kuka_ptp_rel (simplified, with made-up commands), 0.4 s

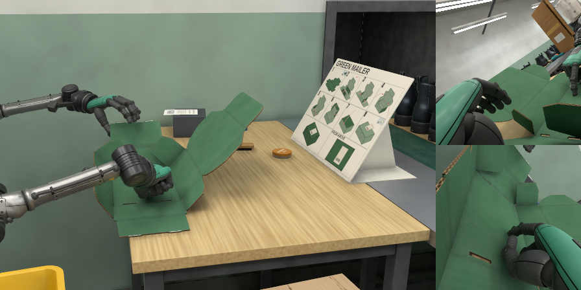R joints 7 20 -6 103 64 -63 -66, 479 -134 742, 27 22 -94, 38 87 31, 0, tips 33 78 95, 28 111 121, 6 40 64, -10 38 59, -22 38 55. L joints -4 30 5 112 103 -49 -72, 469 166 854, 43 -58 -69, -41 56 -72, 69, tips 15 -4 124, 21 -88 125, 4 -89 125, -12 -89 122, -28 -91 109. Torso joints 227. Base. Camera 231 -1189 1211, 34 89 -29, 93 -36 0

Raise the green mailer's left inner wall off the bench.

R: SET_index({index_x 1.3, index_y -1.2, index_z 0.2})
L: PTP_REL {A1 21.98, A2 0.37, A3 -14.60, A4 -10.77, A5 3.89, A6 -17.68, A7 0.71}
L: GRIP(67.1)
L: SET_thumb({thumb_x 0.1, thumb_y -1.0, thumb_z -0.1})
